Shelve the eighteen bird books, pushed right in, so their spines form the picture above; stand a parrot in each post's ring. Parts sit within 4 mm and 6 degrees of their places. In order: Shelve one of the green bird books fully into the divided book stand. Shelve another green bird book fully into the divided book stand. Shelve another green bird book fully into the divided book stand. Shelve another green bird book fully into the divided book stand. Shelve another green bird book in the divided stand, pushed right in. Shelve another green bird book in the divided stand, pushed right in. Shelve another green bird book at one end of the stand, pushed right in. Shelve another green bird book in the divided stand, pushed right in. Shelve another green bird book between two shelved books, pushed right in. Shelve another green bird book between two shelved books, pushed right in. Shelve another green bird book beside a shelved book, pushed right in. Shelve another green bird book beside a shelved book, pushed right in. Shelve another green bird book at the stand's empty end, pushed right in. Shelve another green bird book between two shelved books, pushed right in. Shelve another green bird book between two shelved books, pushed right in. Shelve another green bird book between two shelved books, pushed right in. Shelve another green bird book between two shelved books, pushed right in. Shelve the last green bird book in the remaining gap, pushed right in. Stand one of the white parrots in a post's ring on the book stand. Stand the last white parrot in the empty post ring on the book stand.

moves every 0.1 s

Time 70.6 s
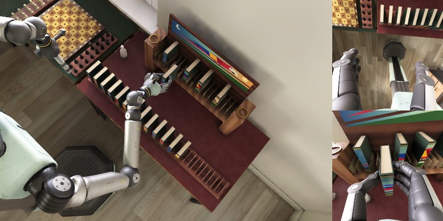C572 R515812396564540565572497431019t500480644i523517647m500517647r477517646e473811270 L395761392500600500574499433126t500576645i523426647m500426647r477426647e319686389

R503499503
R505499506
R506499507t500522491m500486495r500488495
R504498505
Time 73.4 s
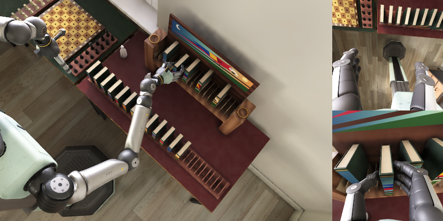C572 R531814413564540565572498431026t500476644i523520647m500520647r477520646e472805288 L395761392501600500574499433126t500576645i523426647m500426647r477426647e319686389

Rt500498500
Ri500503500m500503500r500502500
R496505495r500502500
R490514488500500501500
R483525483500499501500
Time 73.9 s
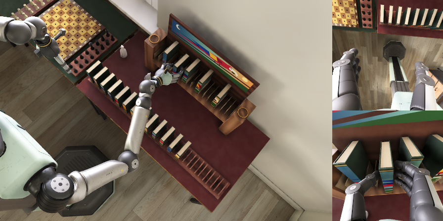C572 R530816412564540565572498431031t500475644i523523647m500523647r477523646e471807286 L395761392501600500574499433126t500576645i523426647m500426647r477426647e319686389

R478533480500498501500e496516477
R477532487500498502500r500501501e495513484
R480523501e493507501
R490513513
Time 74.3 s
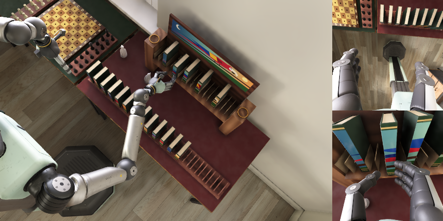C572 R520830407561542567574500432031t500475644i523524647m500524647r477524647e469813279 L395761392501600500574500433126t500576645i523426647m500426647r477426647e319686389

R502506516
R509500513
R509498510
R507498506
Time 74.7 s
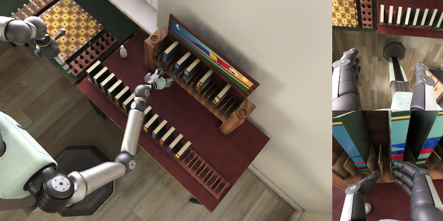C572 R522832413562542567574500432031t500475644i523524647m500524647r477524647e468811286 L395761392500600500574499433126t500576645i523426647m500426647r477426647e319686389

hold
hold
hold
hold
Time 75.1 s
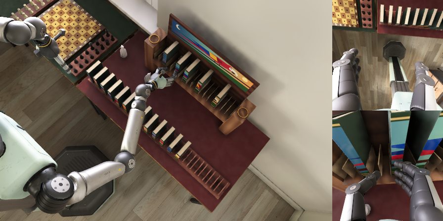C572 R523832414562542567573500432031t500475644i523523646m500524647r477524647e467810286 L395761392501600500574499433126t500576645i523426647m500426647r477426647e320686389

R492496489i500502501
R483493475e505509474
R484489461i500501500e508510462
R492483453i500499500e509508457
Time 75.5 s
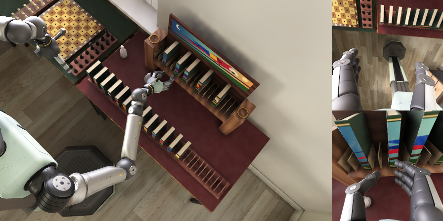C572 R518829405562542567574500432031t500475644i523525647m500524647r477524647e469814276 L395761392500600500574499433126t500576645i523426647m500426647r477426647e319686389

R500480450e508505456
R505480451e505503458
R508480450e503502458
R507481451e501502459
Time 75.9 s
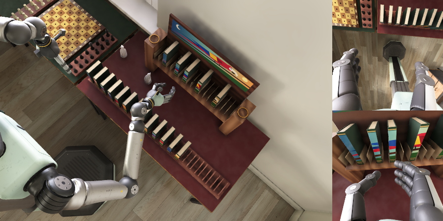C572 R519821383561542567574500432031t500475644i523524647m500524647r477524647e472815256 L395761392501600500574499433126t500576645i523426647m500426647r477426647e319686389

R505485450e499501457
R503491448e497498455
R501498447e495495451
R498505448e494491449
